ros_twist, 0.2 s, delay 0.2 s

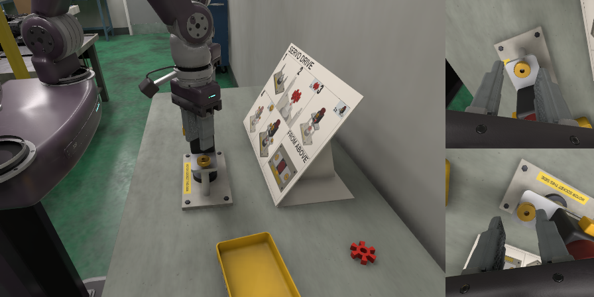R 381 -68 180, -1 -1 -100, -59 81 0, 38. L 401 123 201, -1 1 -100, 84 -55 -2, 38. Base. Camera 379 -579 489, 8 83 -55, 99 -12 -4

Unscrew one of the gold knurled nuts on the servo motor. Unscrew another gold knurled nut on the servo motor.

right_twist: {linear: {x: 0.000, y: -0.001, z: -0.017}, angular: {x: 0.00, y: 0.00, z: 0.00}}
right_gripper: {position: 0.038}
left_twist: {linear: {x: -0.002, y: -0.007, z: -0.057}, angular: {x: 0.02, y: 0.00, z: -0.23}}
left_gripper: {position: 0.038}
cmd_vel: {linear: {x: 0.000, y: 0.000}, angular: {z: 0.00}}
